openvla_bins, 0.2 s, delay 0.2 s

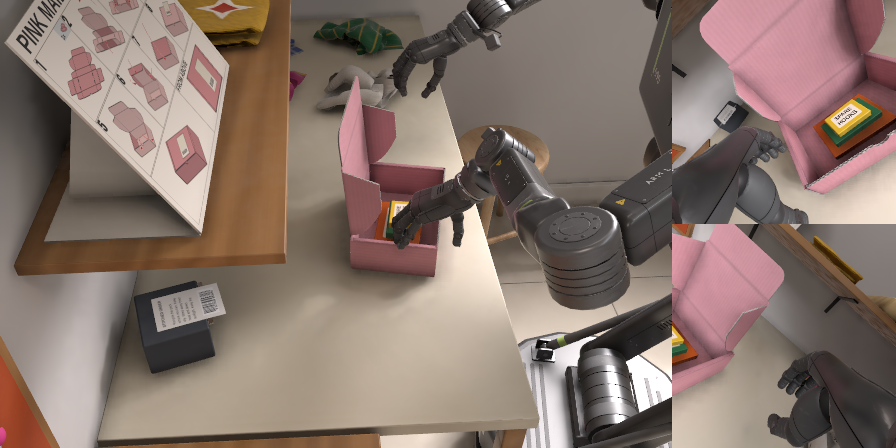R 170 -287 1496, -23 76 61, -96 -7 -28, 34, tips 15 22 124, 21 71 125, 4 72 125, -12 73 122, -27 74 109. L 168 23 1243, 2 75 66, 98 10 -15, 80, tips 15 1 124, 21 -94 126, 4 -94 125, -12 -95 122, -28 -94 107. Base. Camera 1750, -2 -75 -66

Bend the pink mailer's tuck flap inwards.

125 125 117 127 131 132 92 128 128 128 128 128 128 128 128 128 128 128 128 128 128 128 120 131 124 147 141 131 255 128 129 127 128 128 127 128 128 128 128 127 128 127 125 126 128 128 128
